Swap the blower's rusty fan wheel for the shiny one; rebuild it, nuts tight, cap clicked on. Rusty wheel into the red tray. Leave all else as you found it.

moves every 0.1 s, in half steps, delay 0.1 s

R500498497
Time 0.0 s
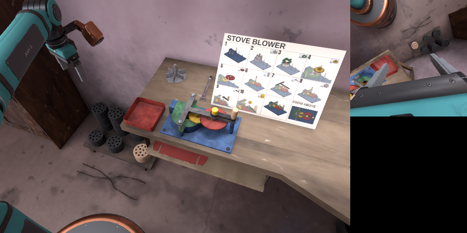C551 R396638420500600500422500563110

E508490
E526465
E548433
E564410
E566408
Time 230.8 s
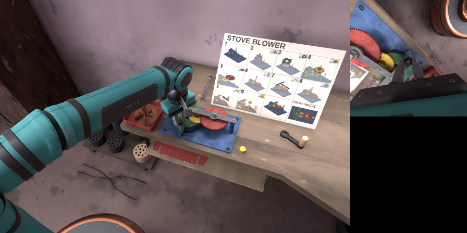C551 R493673385500600500431500428020

R499498498500362500500
R499498498500390500500
R499498498500430500500
R500498500500464500480
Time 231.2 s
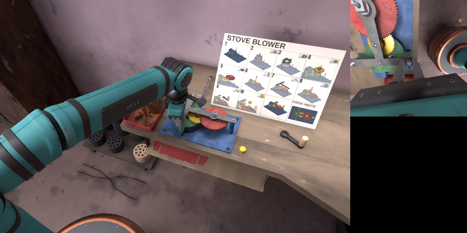C551 R493673385500600500494500400020

hold
hold
R498498500
R498498500500526500500
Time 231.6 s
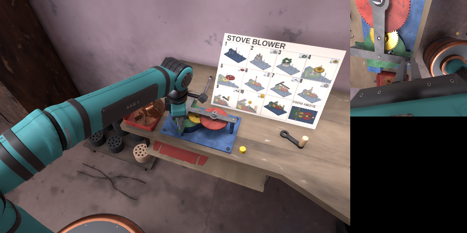C551 R493673385500600500504500400012

R498498500500570500500
R498498500500614500500
R498498500500642500500
R498498500500654500500
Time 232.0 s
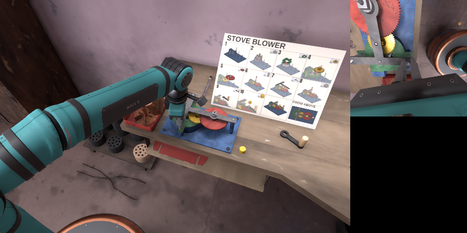C551 R493673385500600500469500405012

R499498498500658500500
R499498498500658500500
R499498499500658500500
R498498499500658500500
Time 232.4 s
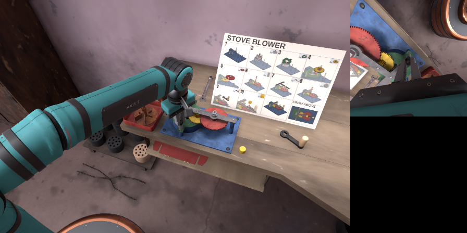C551 R493673385500600500409500459012

R498498499500658500500
R498498500500658500500
R498498498500660500500
R497498499500660500500
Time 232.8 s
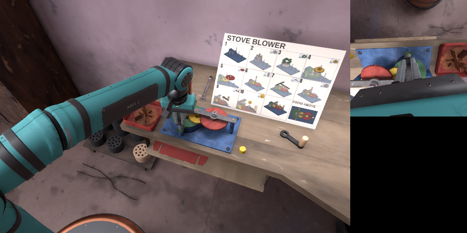C551 R493673385500600500405500530012

R497498499500658500500
R497498500500658500500
R497498500500658500500
R496498498500658500500
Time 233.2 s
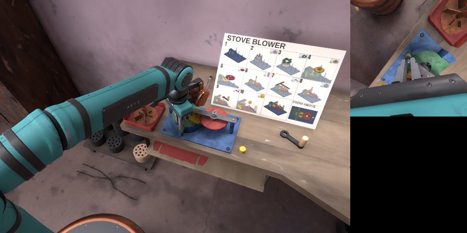C551 R493673385500600500469500595012

R496498499500658500500
R496498500500658500500
R496498501500658500500
R497498499500652500500
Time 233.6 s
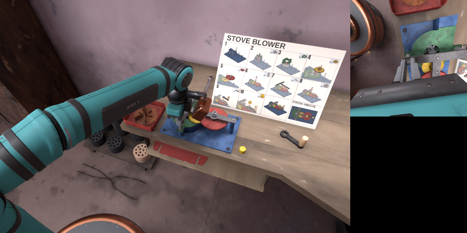C551 R493673385500600500550500587012

R497500500500638500500
R497500500500608500500
R497500501500568500500
hold
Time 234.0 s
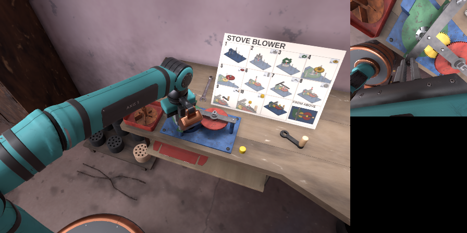C551 R493673385500600500594500535012

hold
hold
hold
hold
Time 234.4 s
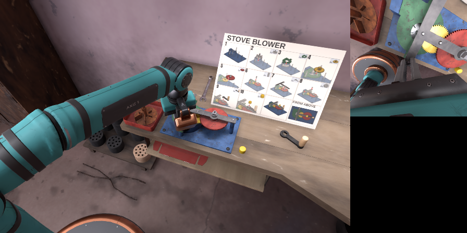C551 R493673385500600500597500526012

R498498499
hold
hold
hold
R498498499500500500512
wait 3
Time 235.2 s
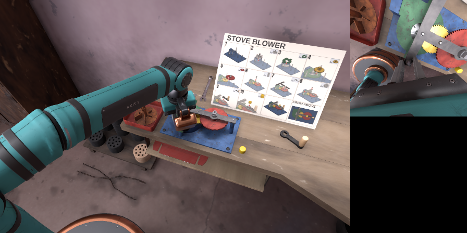C551 R493673385500600500597500525024

R498490499
R498472499500498500500
R492458508500486500500
R480460528500460500500
R465472550500428500500
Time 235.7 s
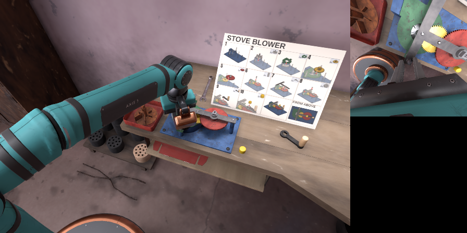C551 R492670385500600500596500528024

R453490573500400500500
R445502585502382501500
R440510590502374501500
R439516592502370501500
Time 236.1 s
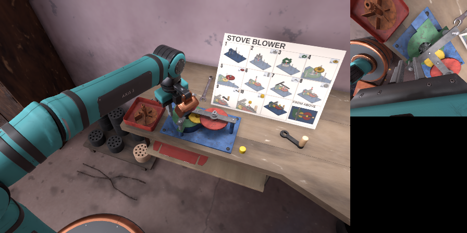C551 R485668396500600500570500572024

R437516593500368500500
R438520594500366500500
R438524594500366500500
R438526593502368502500
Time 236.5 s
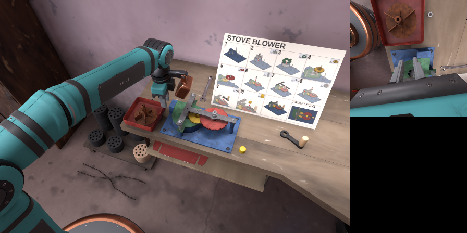C551 R476671410500600499507501600024

R438530593502368502500
R439532592502370502500
R441538591502372501500
R446540582502384501500
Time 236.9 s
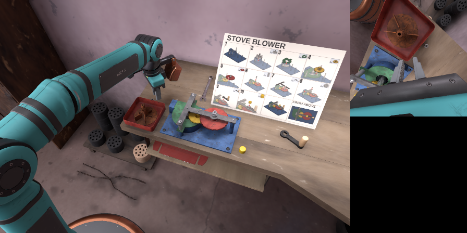C551 R467676425500600499441501581024

R456542565502406501500
R469538544501434502500
R483526525501462502500
hold
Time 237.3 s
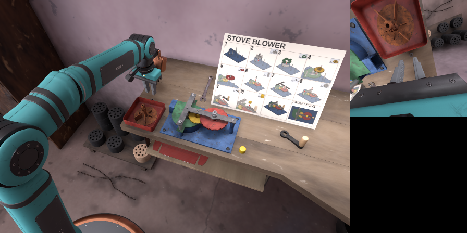C551 R460682435500600499410500543024

hold
hold
hold
hold
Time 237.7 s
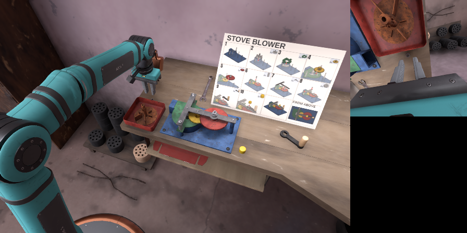C551 R460684436500600500408500539024

hold
R501496497
R503496497
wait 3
R498518496
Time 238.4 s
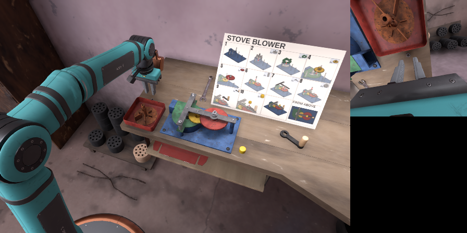C551 R460683436500600500408500539024

R500538496
R500554496
R500558496
R498548496502498499500
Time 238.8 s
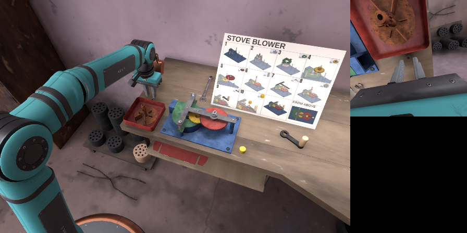C551 R460690436500600500408500539024

R498538496
hold
R501510497500500500500
hold
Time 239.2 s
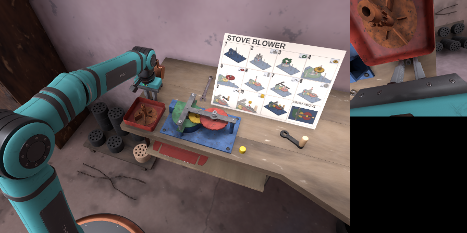C551 R460695436500600500407500538024

R501500497500500500476
hold
hold
R499496498
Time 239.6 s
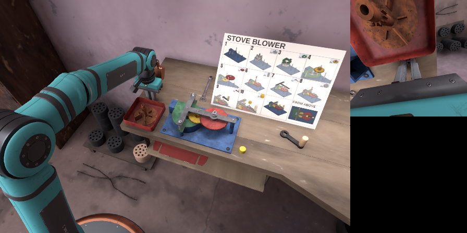C551 R460695436500600500407500538012

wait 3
R509472494500488500500
R520446490500472500500
R543422483500440500500
R565414475500410500500
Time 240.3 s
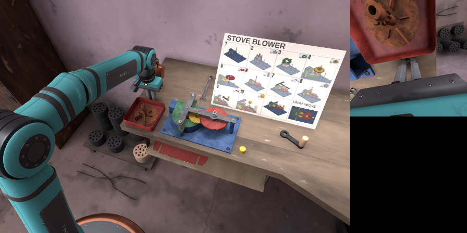C551 R461693435500600500406500534012

R583420469500386500500
R590428467500374500500
R592438465500370500500
R592444464500368500500
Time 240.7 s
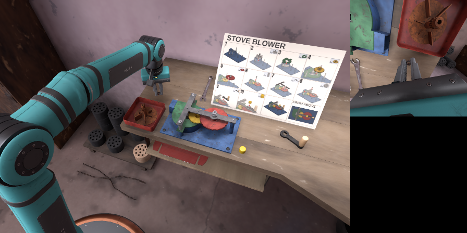C551 R473680431500600500404500474012

R592450464498368499500
R593452464498368499500
R591456464498368499500
R591460466500368500500
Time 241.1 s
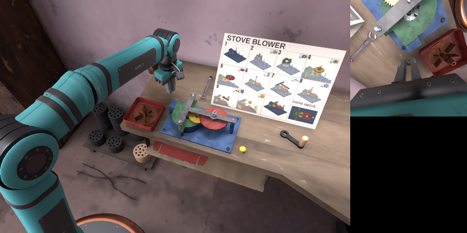C551 R487672426500600500443500418012

R589468466500372500500
R584476468500378500500
R570490472500398498500
R554498478500422498500
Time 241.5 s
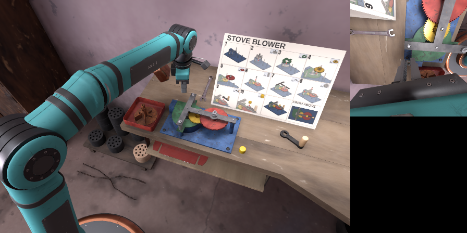C551 R501668421499600500507500400012

R532504486500452498500
hold
hold
hold
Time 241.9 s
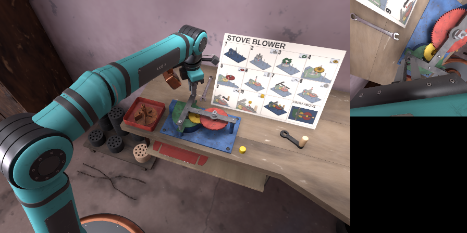C551 R506668419500600500534500406012

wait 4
R498498499
hold
hold
R498504499
R499510497
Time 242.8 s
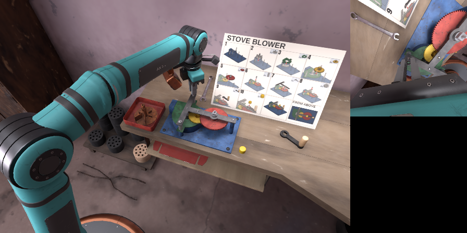C551 R506668419500600500534500406012

R499514497
R499514497
R499514497
R498512499
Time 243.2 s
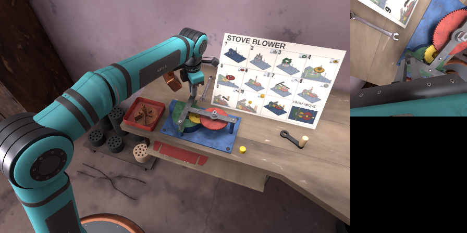C551 R506671419500600500534500406012

hold
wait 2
R498502499
R499494497
R499486497
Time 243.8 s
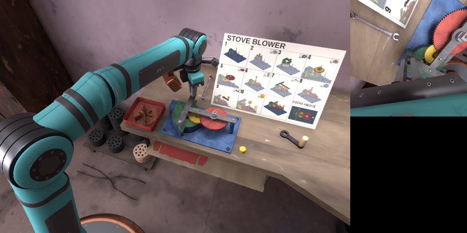C551 R506671419500600500534500406012

R499480497
R499480497
hold
hold
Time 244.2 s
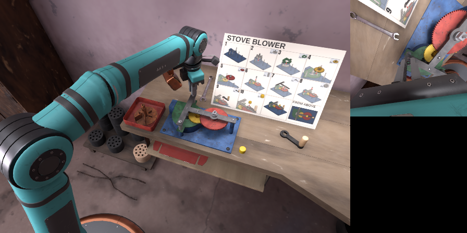C551 R506668419500600500534500406012

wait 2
R500504500
R500510500
R501514498
R501514498
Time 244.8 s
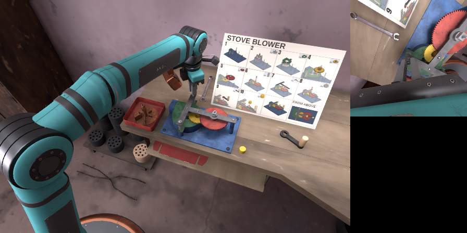C551 R506669419500600500534500406012

R499512497
R499510497
R498508499
hold
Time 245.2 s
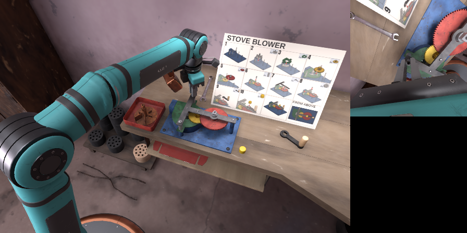C551 R507672419500600500534500406012

hold
hold
R499498497499546502500
R499498497499592502500
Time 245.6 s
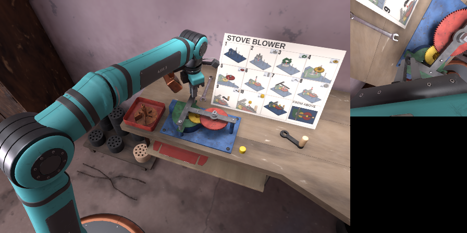C551 R507672419500600500534500406012

R499498497500632500500
R498498498500646500500
R498498498500652500500
R498498498500654500500
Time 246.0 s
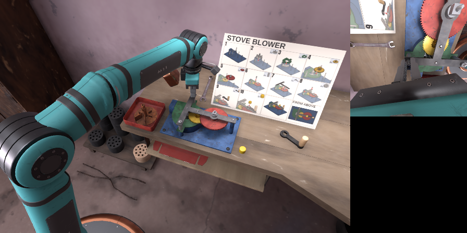C551 R507672419500600500470500405012

R497498499500654500500
R497498500500654500500
R499498499500654500500
R498498499500656500500
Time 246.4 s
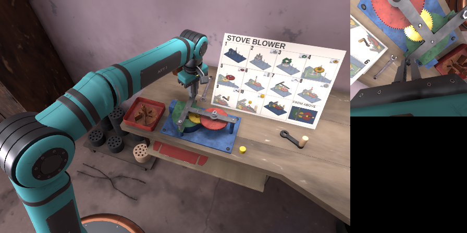C551 R507672419500600500410500457012

R498498499500656500500
R498498500500656498500
R498498498502654498500
R498498499502654499500
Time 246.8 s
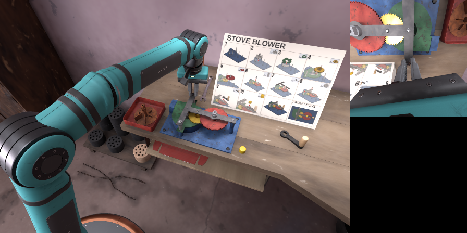C551 R507672419500600500407500537012

R499498498502654499500
R499498498500656500500
R498498499500656500500
R498498499500656500500
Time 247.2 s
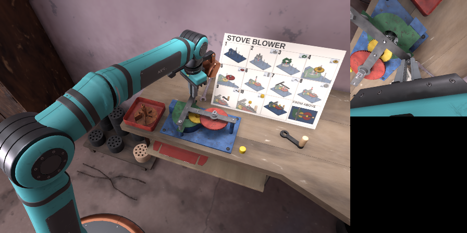C551 R507672419500600500463500593012

R498498499500654500500
R498498498500654500500
R498498498500654500500
R499498498500654500500
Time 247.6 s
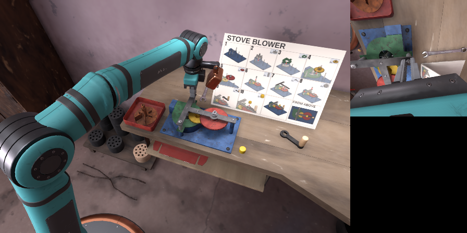C551 R507672419500600500543500590012

R499498498500654500500
R499498499500654500500
R498498499500654500500
R498498499500646500500
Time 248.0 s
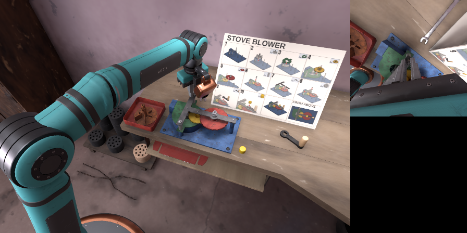C551 R507672419500600500595500530012

R498498498500632500500
R498498498500596500500
R498498498500558500510
R497498499500526500508
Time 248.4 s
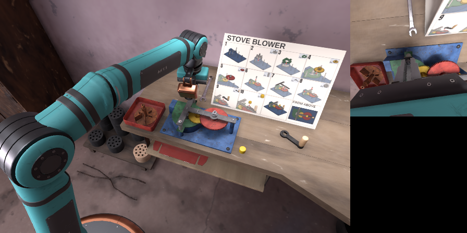C551 R507672419500600500594500465012

hold
R499498498
R499498498500496500500
R499498498500462500500
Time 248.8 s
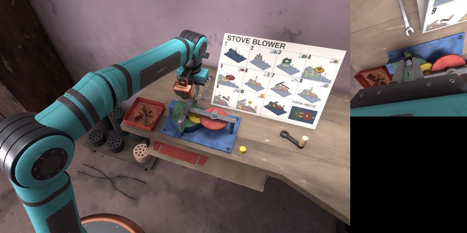C551 R506672419500600500591500459020

R499498498500418500500
R499498498500380500500
R499498498500360500500
R500498498500352500500
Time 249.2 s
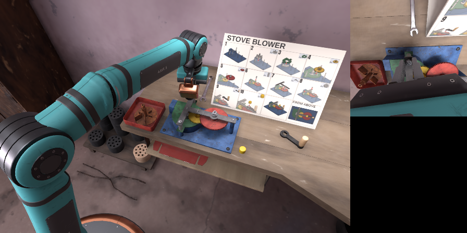C551 R507672419500600500600500498020

R500496498500348500500
R498496499500346500500
R498496499500346500500
R498498499500346500500
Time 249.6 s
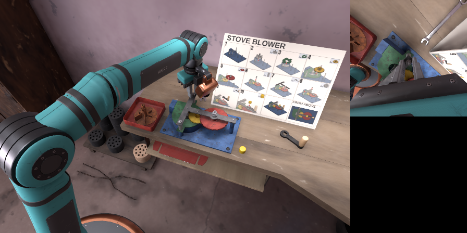C551 R507672419500600500571500571020

R499498498500348500500
R499498498500348500500
R499498498502348499500
R500498498502346500500
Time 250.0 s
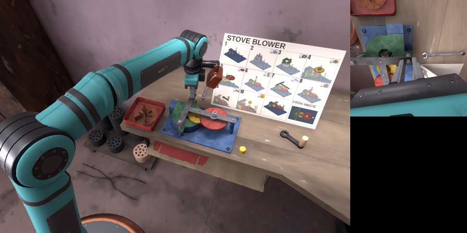C551 R507672419500600500498500600020

R498498498502346500500
R499496497500346500500
R498496499500348500500
R499496499500348500500
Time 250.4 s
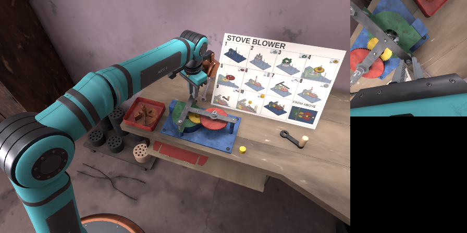C551 R507672419500600500425500567020

R499498498500348500500
R499498498500346500500
R500498498500346500500
R500498498500346500500
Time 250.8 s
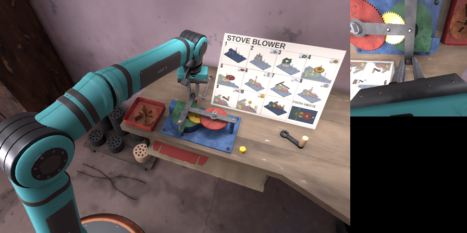C551 R507672419500600500400500492020

R500498498500348500500
R500498500500348500500
R498498499500348500500
R499498499499352501500
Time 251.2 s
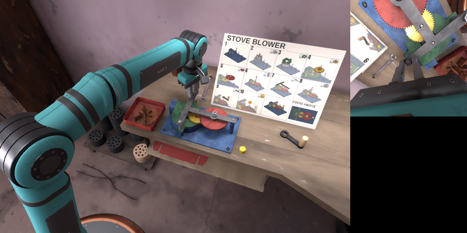C551 R507672419501600500437501422020

R499498498498362501500
R499496498500392500500
R500498498500434500500
R498496498500468500500
